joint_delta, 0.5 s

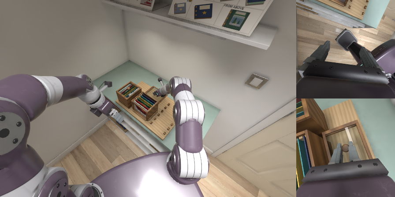R joints 21 59 30 55 83 25 64, 648 -313 942, 61 21 -77, 34 -94 0, 22. L joints -17 9 0 120 20 50 131, 356 35 1211, -4 -26 -96, -80 -58 19, 94. Torso joints 839. Base. Camera 16 -26 1710, 60 -21 -77, -33 -95 0

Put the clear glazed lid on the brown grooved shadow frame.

R457298535672494481538478 L500500500500500500499500 B500500500
